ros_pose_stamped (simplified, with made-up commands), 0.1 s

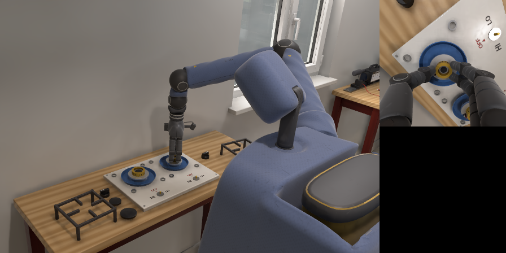R 752 -257 44, 1 1 -100, -81 59 -1, 29, tips 0 -26 176, 15 25 178, -15 26 178. Base. Camera -396 716 871, 67 -62 -41, -66 -75 6
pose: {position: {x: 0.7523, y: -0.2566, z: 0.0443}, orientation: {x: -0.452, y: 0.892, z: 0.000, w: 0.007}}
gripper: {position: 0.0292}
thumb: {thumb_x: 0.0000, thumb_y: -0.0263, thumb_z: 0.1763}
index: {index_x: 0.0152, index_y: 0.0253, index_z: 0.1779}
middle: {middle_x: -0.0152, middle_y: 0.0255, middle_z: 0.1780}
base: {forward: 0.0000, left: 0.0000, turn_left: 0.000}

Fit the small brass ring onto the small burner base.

pose: {position: {x: 0.7523, y: -0.2574, z: 0.0429}, orientation: {x: -0.452, y: 0.892, z: 0.000, w: 0.007}}
gripper: {position: 0.0285}
thumb: {thumb_x: 0.0000, thumb_y: -0.0275, thumb_z: 0.1764}
index: {index_x: 0.0152, index_y: 0.0263, index_z: 0.1779}
middle: {middle_x: -0.0152, middle_y: 0.0265, middle_z: 0.1781}
